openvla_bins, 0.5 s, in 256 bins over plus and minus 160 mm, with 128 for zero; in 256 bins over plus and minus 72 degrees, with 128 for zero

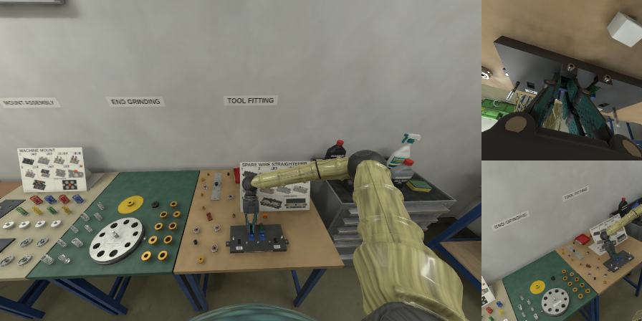R 54 351 837, 2 100 5, 100 -2 3, 15. Base. Head -17 36. Camera 1701, 0 -81 -58

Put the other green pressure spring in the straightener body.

128 125 126 128 128 128 67 128 128 128 128 128
